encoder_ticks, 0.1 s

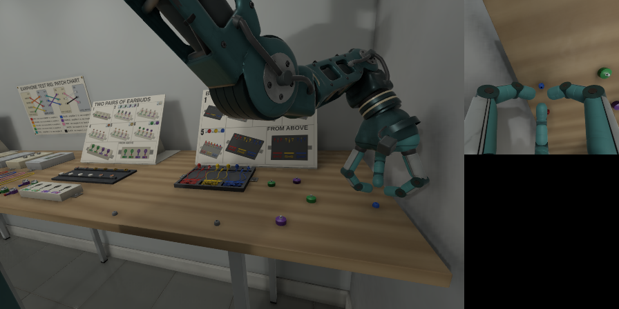R joints -23 35 64 -40 -103 -88, 546 124 35, 0 0 -100, -22 98 0, 22, tips 0 -20 136, 17 10 137, -17 10 136. Torso joints 685. Base. Camera 195 -172 255, 20 93 -30, 97 -24 -10
1785,2449,2771,1590,873,1051,22,0,-20,136,17,10,137,-17,10,136,685,0,0,2048

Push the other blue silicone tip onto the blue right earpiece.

1784,2451,2735,1595,899,1075,22,0,-20,136,17,10,137,-17,10,136,685,0,0,2048
